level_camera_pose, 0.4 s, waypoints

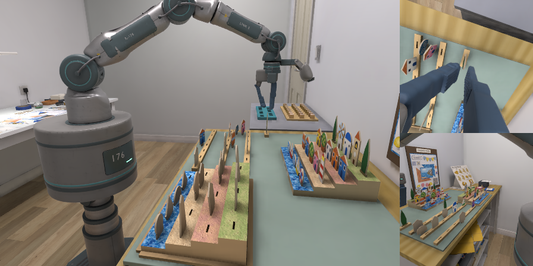R 281 200 1011, -1 100 0, 98 1 -20, 14. Base. Camera 335, -1 29 96, 100 3 0
R570550503499600500598501480014 B500500500

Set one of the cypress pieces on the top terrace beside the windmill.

R569566503500600500598500480014
